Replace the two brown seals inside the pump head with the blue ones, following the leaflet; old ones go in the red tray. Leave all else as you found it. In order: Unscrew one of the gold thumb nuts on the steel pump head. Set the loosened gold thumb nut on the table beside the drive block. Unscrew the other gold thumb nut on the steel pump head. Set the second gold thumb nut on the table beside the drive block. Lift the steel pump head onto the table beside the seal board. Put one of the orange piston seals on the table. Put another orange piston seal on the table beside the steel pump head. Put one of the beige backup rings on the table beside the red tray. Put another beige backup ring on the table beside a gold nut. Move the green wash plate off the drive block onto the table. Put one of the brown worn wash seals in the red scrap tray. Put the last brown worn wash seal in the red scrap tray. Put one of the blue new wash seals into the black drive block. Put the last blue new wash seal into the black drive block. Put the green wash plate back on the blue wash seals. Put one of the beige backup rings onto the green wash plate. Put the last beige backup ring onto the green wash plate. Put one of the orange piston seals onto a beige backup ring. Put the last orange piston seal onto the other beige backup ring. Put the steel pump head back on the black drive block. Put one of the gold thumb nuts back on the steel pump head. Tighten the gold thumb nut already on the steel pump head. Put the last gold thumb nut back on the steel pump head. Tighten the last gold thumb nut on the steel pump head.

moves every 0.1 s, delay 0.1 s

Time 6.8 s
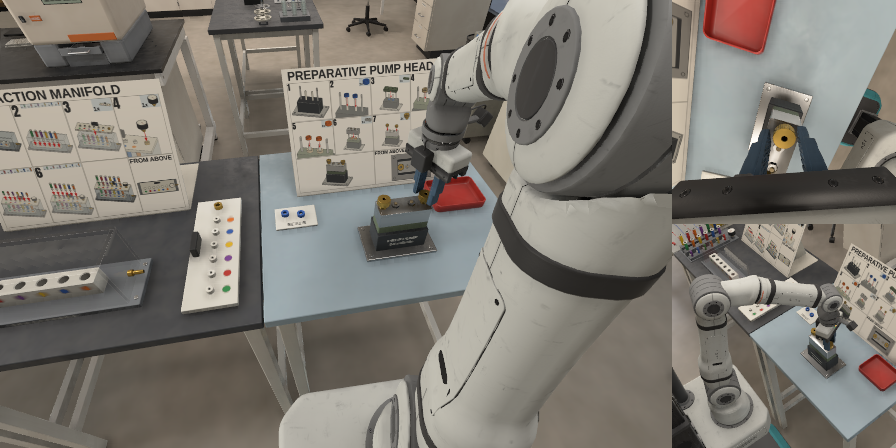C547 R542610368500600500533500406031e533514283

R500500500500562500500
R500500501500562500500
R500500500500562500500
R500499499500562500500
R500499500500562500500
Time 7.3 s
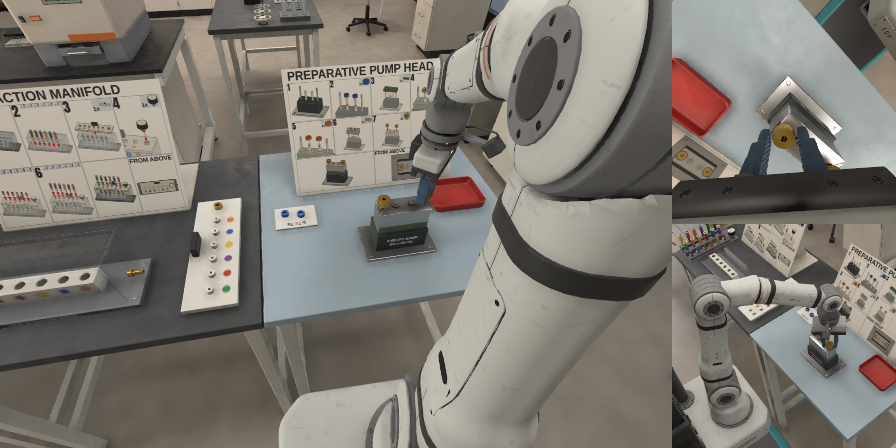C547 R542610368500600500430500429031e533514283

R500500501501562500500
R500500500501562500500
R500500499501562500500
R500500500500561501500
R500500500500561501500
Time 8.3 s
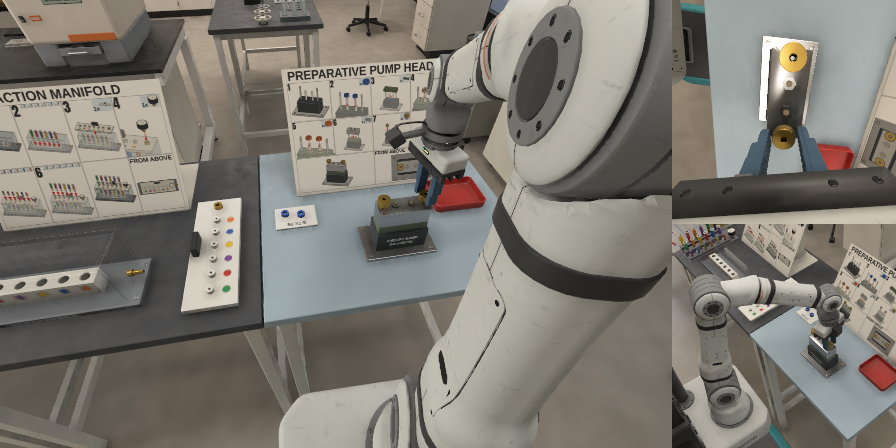C547 R542610368500600500486500599031e533514283

R500500500500562500500
R500499500501562500500
R500499500501561500500
R500500499501561500500
R500500500500558500490
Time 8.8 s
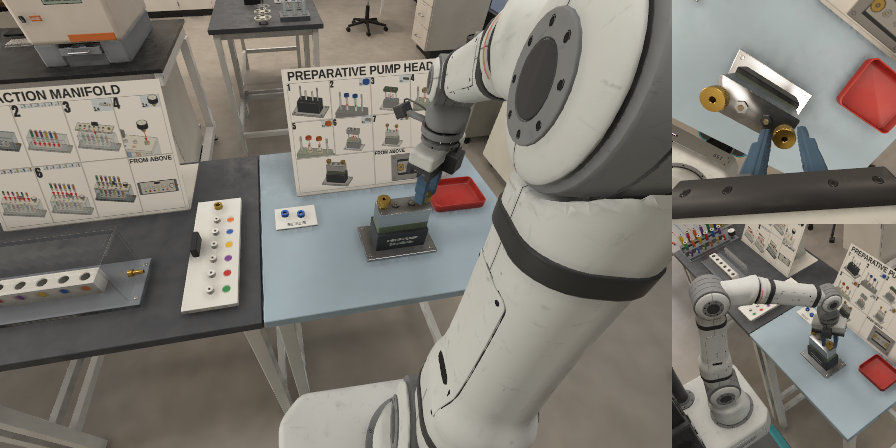C547 R542610368500600500582500557031e533514283

R500500500500538500500
hold
hold
R499500500500496500500
R499500500500475500495
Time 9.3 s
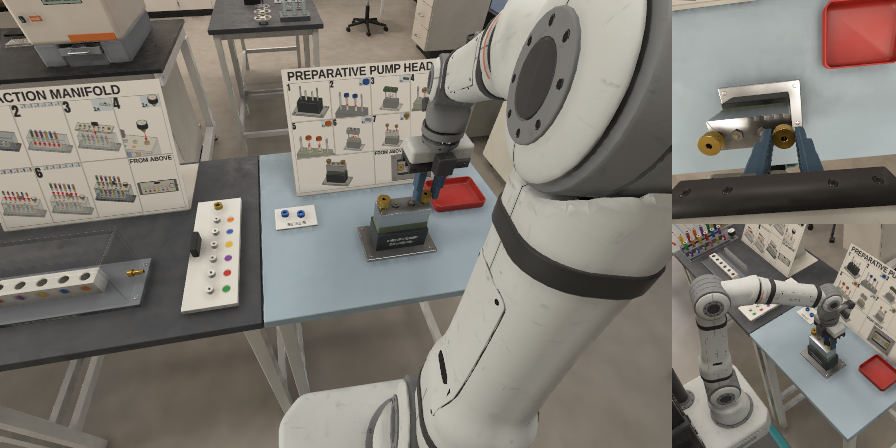C547 R542610368500600500599500517025e533514283

R499500500500452500500
R499500500500440500500
R499500500500438500500
R499500500499438500500
R499500500499437500500
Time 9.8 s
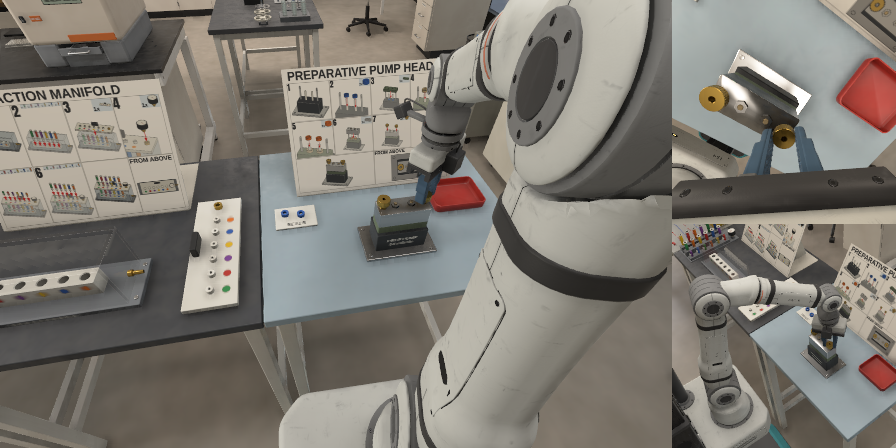C547 R542610368500600500550500586025e533514283

R499500500499437500500
R499500500499437500500
R499500500499437500500
R499500500499438500500
R499500500499438500500
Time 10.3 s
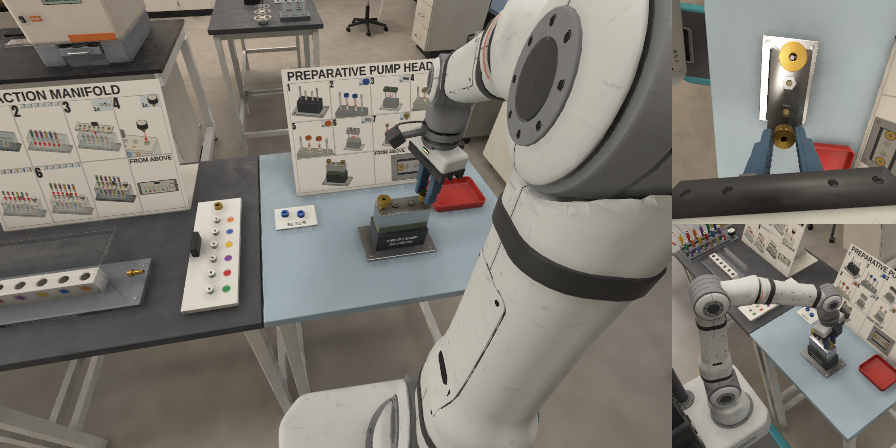C547 R542610368500600500445500583025e533514283

R499500500499437500500
R499500500499437500500
R499500500499438500500
R499500500499438500500
R499500500499437500500
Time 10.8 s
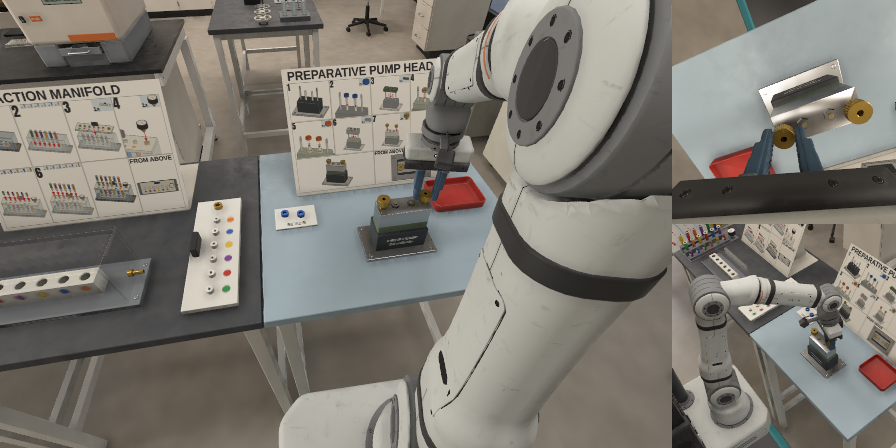C547 R542610368500600500401500488025e533514283

R499500500500437500500
R499500500500437500500
R499500500500438500500
R499500500499438500500
R499500500499437500500
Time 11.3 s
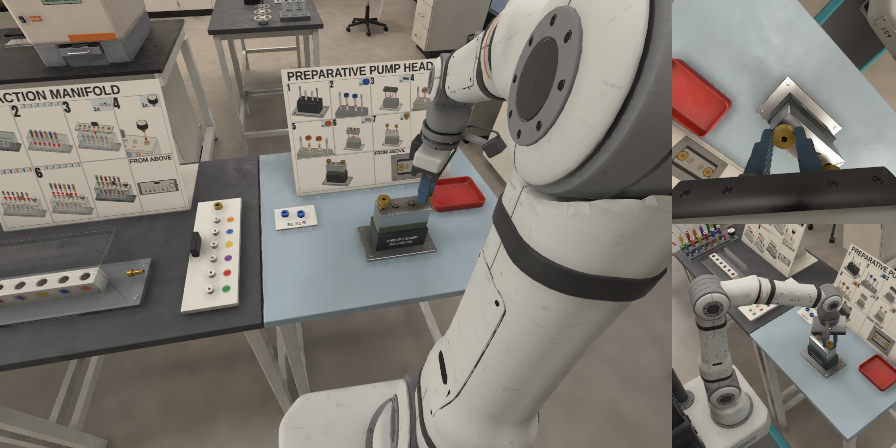C547 R542610368500600500466500406025e533514283

R499500500500437500500
R499500500500437500500
R499500500500438500500
R499500500499438500500
R499500500499441500500
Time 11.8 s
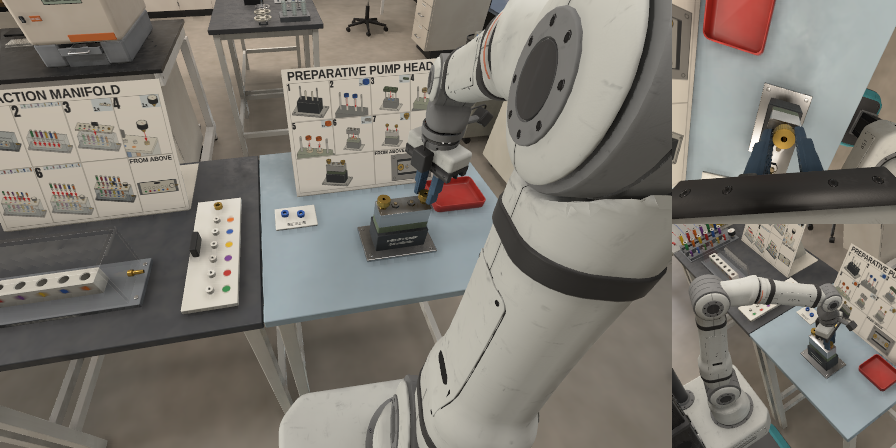C547 R542610368500600500569500428025e533514283

R499500500500462500500
R499500500500485500500
hold
hold
R499500500500500500510
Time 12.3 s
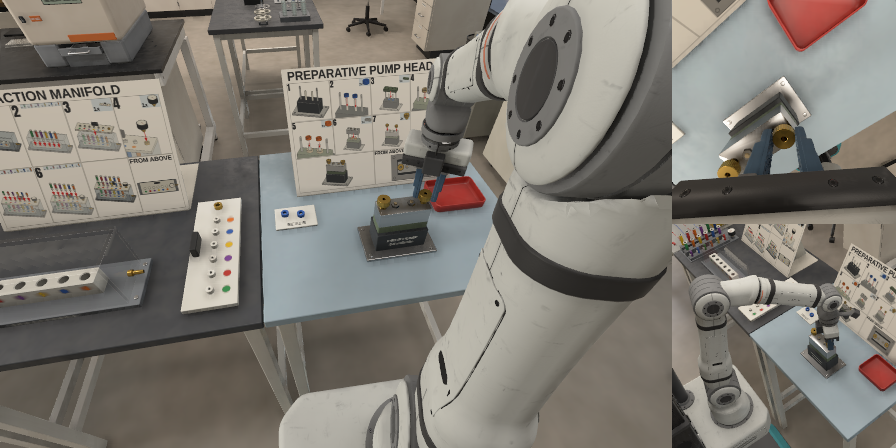C547 R542610368500600500594500465025e533514283

R499500500500500500506
hold
hold
R501499500500504500500
R500499500500524500500
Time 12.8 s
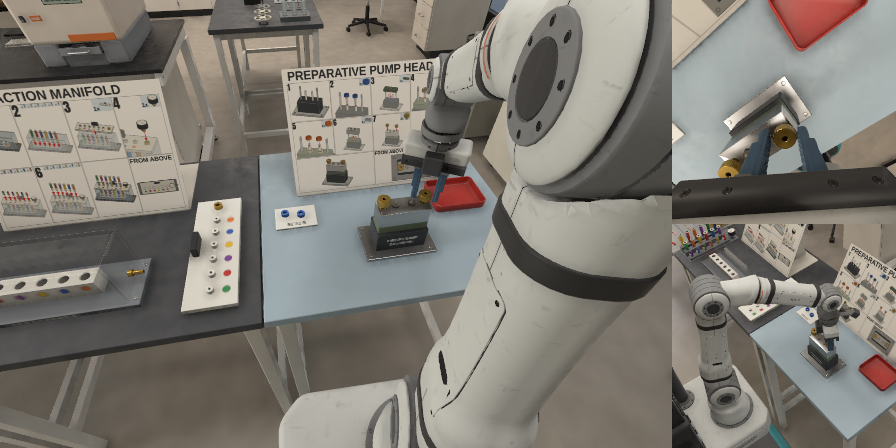C547 R542610368500600500594500465031e533514283

R500500500500547500500
R500500499500559500500
R500500500501561500500
R500500500501562500500
R500500500501562500500
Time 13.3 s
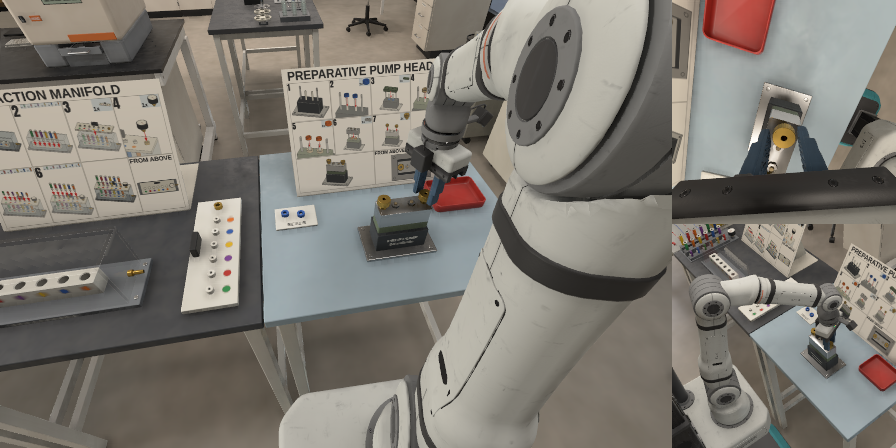C547 R542610368500600500533500406031e533514283

R500500500500562500500
R500500500500562500500
R500500500500562500500
R500500500501561500500
R500499500501561500500
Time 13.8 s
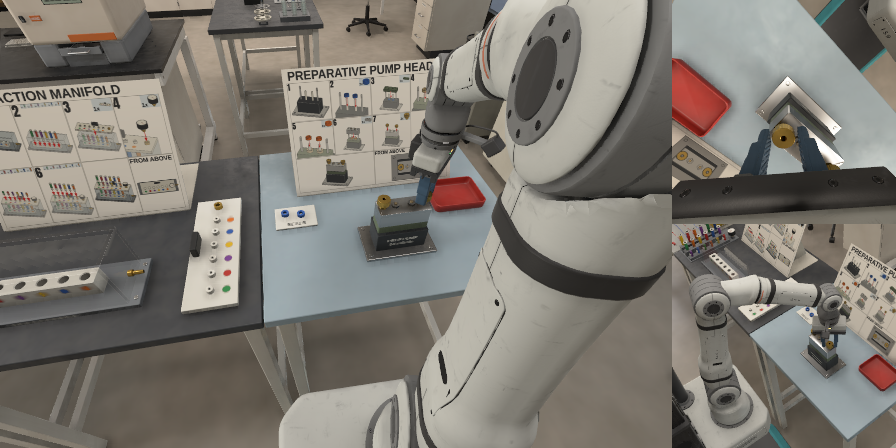C547 R542610368500600500430500429031e533514283

R500500500501562500500
R500500500501562501500
R500500499500562501500
R500499499500562500500
R500500500500562500500
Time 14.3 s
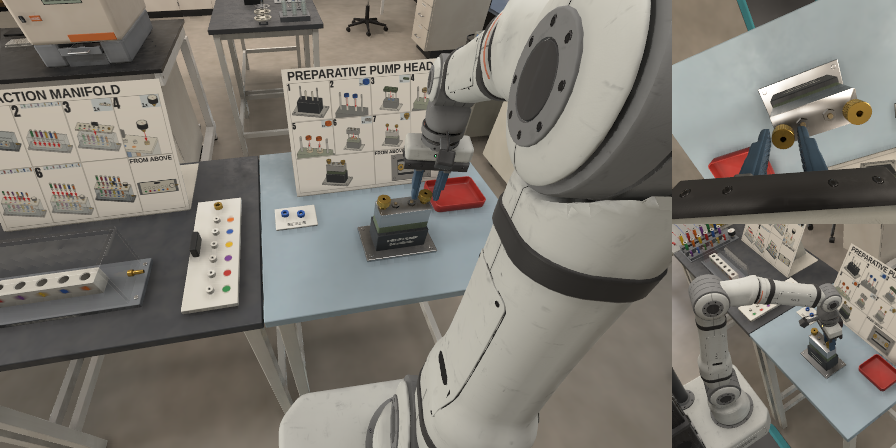C547 R542610368500600500405500531031e533514283

R500500500501562500500
R501500500501562500500
R500500500501562500500
R500500500501562500500
R500500500500561500500
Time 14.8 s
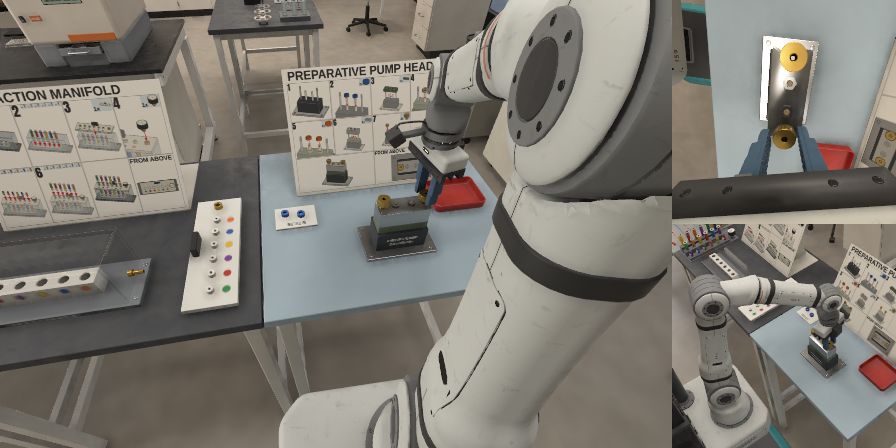C547 R542610368500600500486500599031e533514282

R500499500500561501500
R500500500501562501500
R500500500501562500500
R500500500500562500500
R500500500500558500490
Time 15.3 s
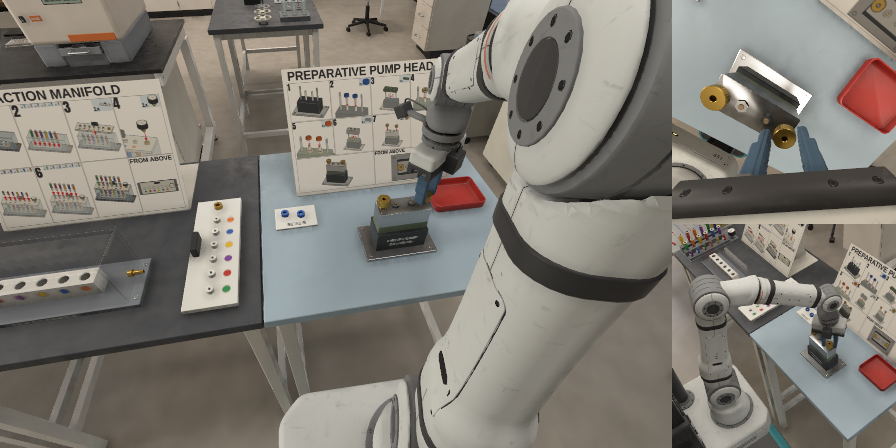C547 R542610368500600500582500557031e533514283

R500500500500537500500
R500499500501515500500
hold
R499500500500500500500
hold
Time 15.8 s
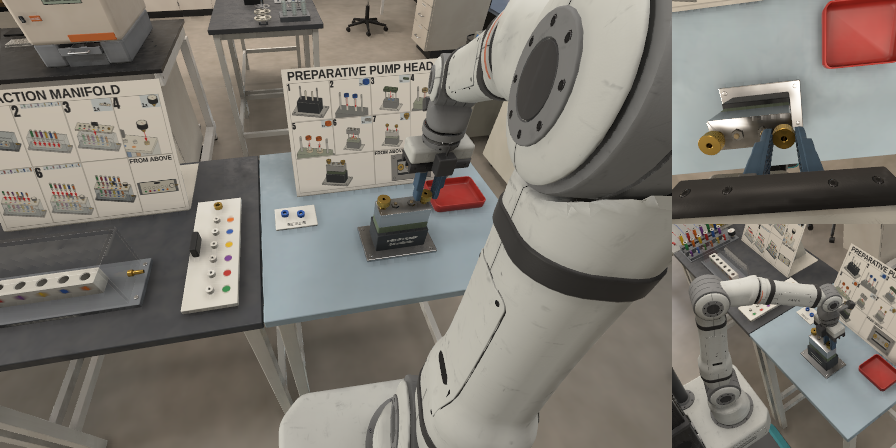C547 R542610368500600500599500516025e533514283

R499500500500495500495
R499500500500475500500
R499500500500453500500
R499500500500440500500
R499500500500437500500
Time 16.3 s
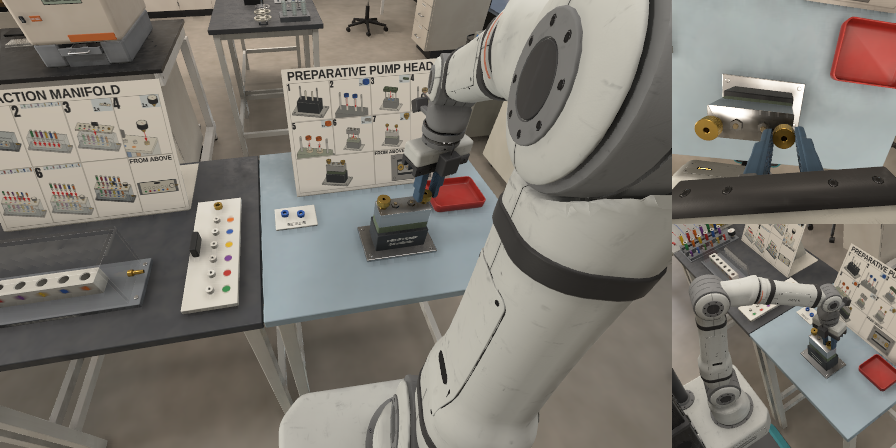C547 R542610368500600500582500557025e533514283

R499500500500437499500
R499500500499438499500
R499500500499438500500
R499500500499437500500
R499499500499437500500
